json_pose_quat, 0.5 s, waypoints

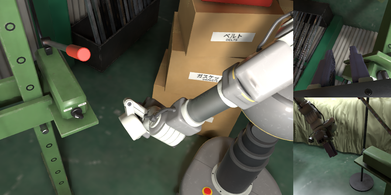R 357 347 895, 63 -40 -66, 4 87 -49, 28. Camera 81 814 1606, 30 -57 -76, -84 -54 7
{"arm": {"position": [0.357, 0.347, 0.895], "rotation": [0.329, -0.067, 0.909, -0.246], "gripper": 0.028}}

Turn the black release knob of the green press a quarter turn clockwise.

{"arm": {"position": [0.424, 0.469, 0.881], "rotation": [0.538, -0.110, 0.735, -0.398]}}
